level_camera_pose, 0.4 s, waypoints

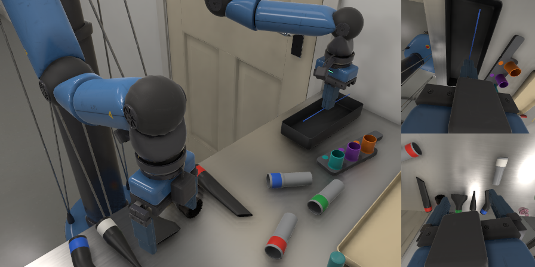R -62 496 400, 0 100 0, -57 0 -82, 94. L 329 596 870, 0 100 1, 62 1 -78, 0. Base. Camera 672, -1 62 78, 100 2 0
R484624350500600500443500418094 L582649468500600501562501422000 B500500500

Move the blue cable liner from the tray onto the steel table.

L552648446500600501538501407000
